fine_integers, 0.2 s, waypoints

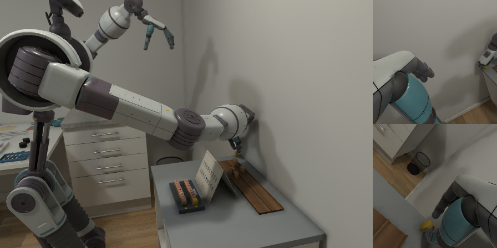R 825 177 52, 25 5 -97, -11 99 3, 11, tips 22 36 153, 24 80 155, 9 54 92. L 480 463 584, 0 0 -100, -100 0 0, 119, tips 21 14 152, 30 -130 154, 6 -130 154. Base. Camera 278 -1092 619, 20 93 -30, 97 -22 -3
82475,17652,5168,-1495,28869,600,1058,2155,3638,15256,2355,8035,15460,874,5436,9245,48024,46252,58351,22181,-22216,27,11900,2137,1352,15193,2992,-12958,15360,575,-13010,15448,0,0,0

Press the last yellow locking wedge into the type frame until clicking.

82545,17667,3970,-1384,28856,581,951,2162,3782,15256,2355,7785,15460,871,5385,9164,48016,46232,58365,22178,-22216,37,11900,2137,1352,15193,2992,-12959,15360,575,-13010,15448,-9,-18,-1
